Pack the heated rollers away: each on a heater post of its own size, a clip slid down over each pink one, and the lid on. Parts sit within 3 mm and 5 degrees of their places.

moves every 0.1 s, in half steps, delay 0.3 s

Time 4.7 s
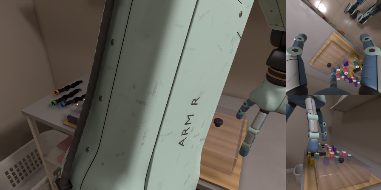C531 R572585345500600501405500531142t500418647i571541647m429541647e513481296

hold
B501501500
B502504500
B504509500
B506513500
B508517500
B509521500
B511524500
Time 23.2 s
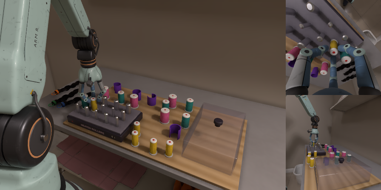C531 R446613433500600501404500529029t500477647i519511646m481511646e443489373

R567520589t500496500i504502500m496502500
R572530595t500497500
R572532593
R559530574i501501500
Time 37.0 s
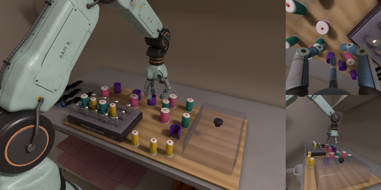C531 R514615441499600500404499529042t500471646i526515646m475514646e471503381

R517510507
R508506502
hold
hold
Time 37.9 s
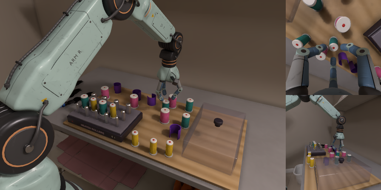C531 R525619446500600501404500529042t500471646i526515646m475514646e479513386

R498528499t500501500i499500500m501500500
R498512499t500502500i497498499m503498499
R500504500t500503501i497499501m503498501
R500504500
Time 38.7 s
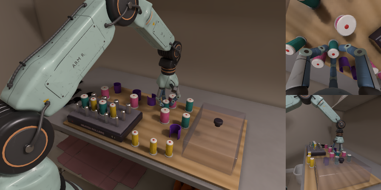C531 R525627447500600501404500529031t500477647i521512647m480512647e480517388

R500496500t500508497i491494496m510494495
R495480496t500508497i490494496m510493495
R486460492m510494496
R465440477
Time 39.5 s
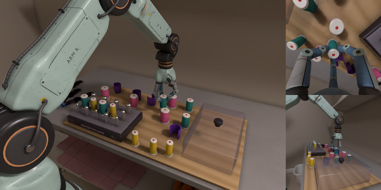C531 R520617443500600501404500529025t500479646i518511646m482510646e477510385

R404462437
R404466437i490494495m511493495
R407472441t500508497
R427484453
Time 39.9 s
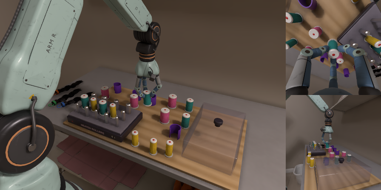C531 R500606430501600502404500529025t500480646i518511646m482510646e463493372

R448494465
R468504480
R484508491
R495506496
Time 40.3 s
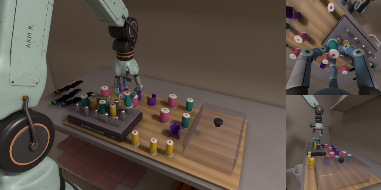C531 R482601418501600502404500529025t500479646i518511646m482510646e452484359

hold
Rt500508497i491494495m510494495
hold
Ri491494496
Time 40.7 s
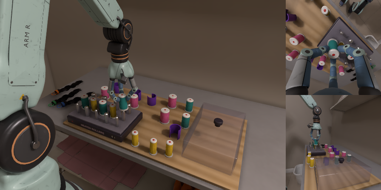C531 R479602416500600501404500529025t500479646i518511646m482510646e450482357

R498506501m511494495
R495514503
R495518503i490493495
R498522499
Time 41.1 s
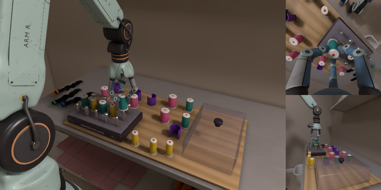C531 R479602416500600501404500529025t500479646i518511645m482510646e450482357

R502530499
R504538499
R504544499t500505498i494496497m506496497
R502544499t500504499i495497498m505497498
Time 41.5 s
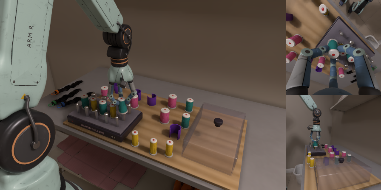C531 R478607416500600501404500529025t500479646i518510646m482510646e451484360

R501532498t500501499i498499499m502499499
R500516500500500500500t500499500i501500500m499500500
Rt500497500i503502500m497501500
R500500500t500497500m497502500
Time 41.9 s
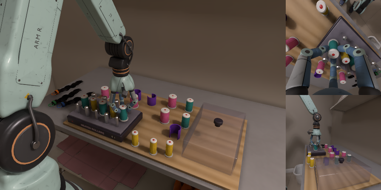C531 R479616416500600501404500529026t500479646i518511646m482510646e454487365

hold
Rm498502500
Rt500499500i501501500m498501500
Rt500499500i501501501
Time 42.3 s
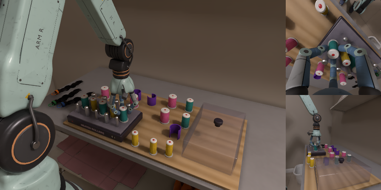C531 R479617416500600501404500529032t500475646i521512646m480512646e454488367

R500496500
R501480498
R504464495i501500500
R510454482
R519452466
R529470444
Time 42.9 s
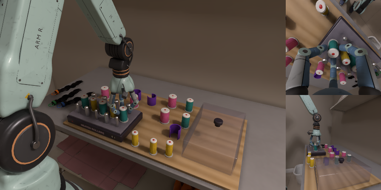C531 R479615416500600501404500529036t500474646i522513647m477513646e454487365

R539498428i499499500
R542524423i499500500
R536542429
R526548449
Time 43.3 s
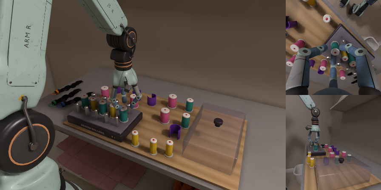C531 R483606408500600501404500529036t500474646i523513646m477513646e451482356

R514542473
R506532487
R501520496
hold
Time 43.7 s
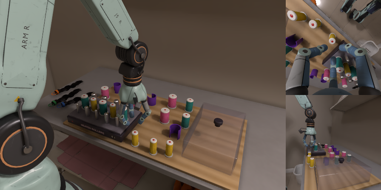C531 R491614394500600501404499529036t500474646i522513646m477513646e455483355

R500502500
hold
hold
R500512500
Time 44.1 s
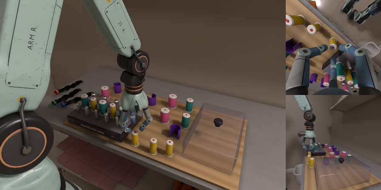C531 R492619392500600501404500529036t500474646i522513646m477513646e458484357

R500522500
R500532500t500504499i495497499m504498499
R500536500t500504500i497498500m503498500
R500526500t500502499i497498499m503498499
R500512500t500505498i493496497m507496497
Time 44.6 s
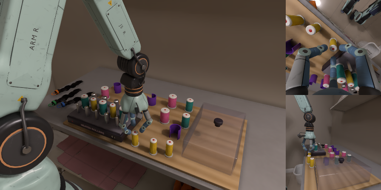C531 R492621392500600501404500529036t500474646i522513646m477513646e459485359

R498506499t500503501i497498501m503498501
Rt500502501
Rt500499502i504502502m496502502
Rt500504499i494497498m505497498
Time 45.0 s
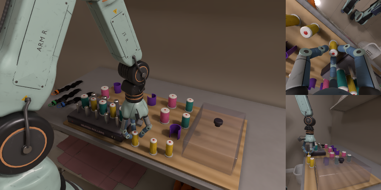C531 R492627393500600501404500529026t500478645i518511645m481511645e463488363

Rt500510496i487493494m512493494
Rt500513494i483490491m517490491
R500496500m515492492
R500478500
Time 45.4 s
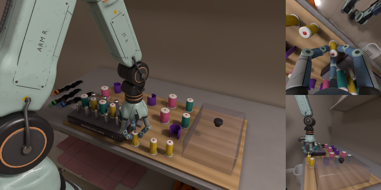C531 R492627392500600501404500529024t500480647i517510646m482510646e463488363

R500456500
R495426503
R485406508m514491492
R464412522
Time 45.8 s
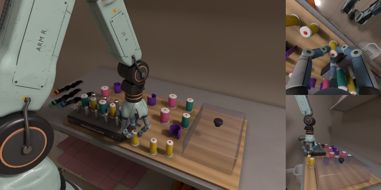C531 R492625393500600501404500529018t500482646i514508646m485509645e462487362

R441430536
R418456550
R400480560
R393494564
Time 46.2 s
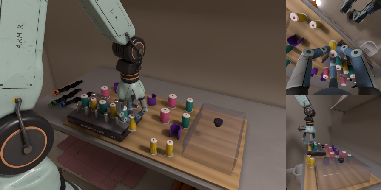C531 R488607395501600501404500529018t500482646i514508645m485509645e450480350

R393496564
R391498563
R393500562
R393502562
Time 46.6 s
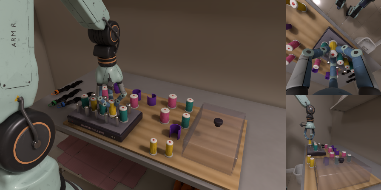C531 R467601407501600500404501529018t500482646i514508645m485509645e444479348

R401504558
R421506547
R444506533
R464508521
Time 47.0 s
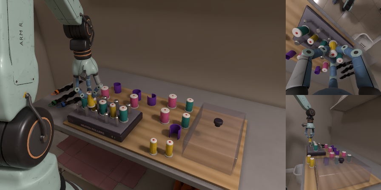C531 R444601420501600500404501529018t500482646i514508645m485509645e441481355

R480506511
R490504505
hold
hold
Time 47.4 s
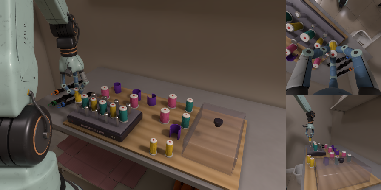C531 R431602428500600500404500529018t500482646i514508645m485509645e438483362

hold
R499508498
R499514498
R498518499
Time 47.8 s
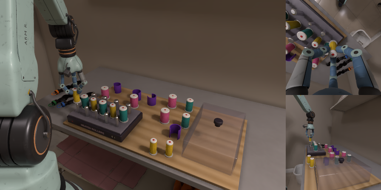C531 R429602428500600501404499529018t500482646i514508645m485509645e437483363

R500520500
R500530500
R500540500
R500542500
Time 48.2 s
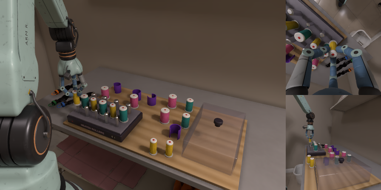C531 R429605428500600501404499529018t500482646i514508645m485509645e437484364

R500538500t500508496i489495494m510493494
R501528498t500503499i496498499m504497499
R500514500t500499500i501500500m499501500
Rt500497500i503501500m498502500
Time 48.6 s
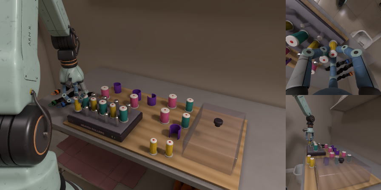C531 R429614428500600500404500529018t500482646i514508645m485509645e437487369

hold
hold
hold
Ri502501500
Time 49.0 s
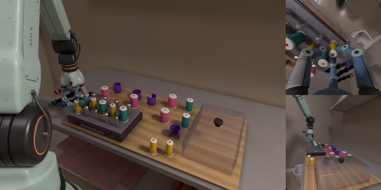C531 R429616428500600501404499529023t500480646i516509646m483510646e437488372

Rt500499501i502502501m499501501
R500496500i502502501m498501501
R504478499500502500500i502501501
R515460498500506500500t500497500i503502500m497502500
R541454496500512500500
R568458496500518500500t500495500i504503500m496502500
R596478494500526500500t500497500i503502500
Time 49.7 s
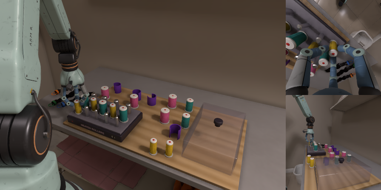C531 R429615428500600501405499530028t500478647i519511646m481511646e437487370

R617498492500532500500t500496500i504502500m496502500
R626510490498536499500
R628514491498538499500
R626514490501540498500
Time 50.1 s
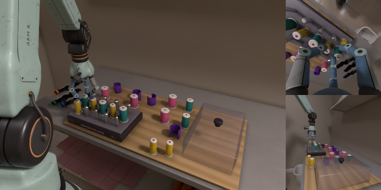C531 R443606427499600501410499543036t500473647i522513646m477513646e441484364

R626516490501540498500
R626514490499540498500
R626516490499540498500
R628516491499542498500
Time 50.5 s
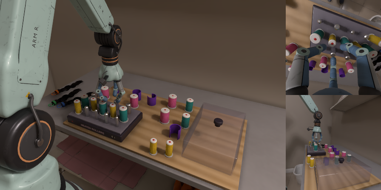C531 R471609425498600501425498567042t500471647i525514646m475514646e451486366

R626514492499542498500
R628516491501540496500
R628518491501538496500
R624518492499534498500
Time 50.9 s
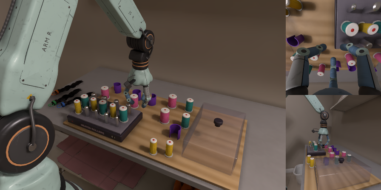C531 R499612423499600501449499586042t500471647i525514646m475514646e463492370

R616518491499530498500
R592516492501522498500
R568514496501516498500
R542512498
